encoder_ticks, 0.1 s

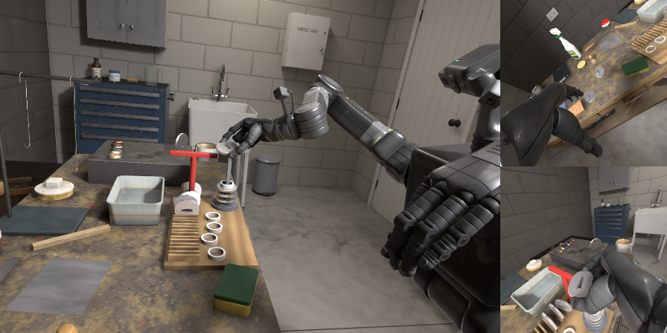R joints 139 46 -116 122 -128 97 -23, 560 -257 191, 74 6 -67, 25 -95 19, 36, tips 15 12 125, 15 81 126, 6 45 63, -10 43 56, -22 42 51. L joints -28 110 85 123 100 -95 53, 381 281 238, 0 0 -100, -100 0 0, 96, tips 15 12 123, 21 -106 124, 4 -106 125, -13 -107 122, -28 -104 102. Torso joints 179. Base. Camera 657 542 411, -19 -93 -32, -98 16 12
3630,2570,730,3438,589,3156,1783,36,15,12,125,15,81,126,6,45,63,-10,43,56,-22,42,51,1730,3294,3018,3452,3183,965,2653,96,15,12,123,21,-106,124,4,-106,125,-13,-107,122,-28,-104,102,179,0,0,2048

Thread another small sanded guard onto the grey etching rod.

3599,2588,739,3474,556,3213,1950,21,16,31,122,17,63,123,6,45,64,-10,42,57,-21,42,51,1730,3294,3018,3453,3183,965,2653,96,15,12,123,21,-106,124,4,-106,125,-13,-107,122,-28,-104,102,179,0,0,2048
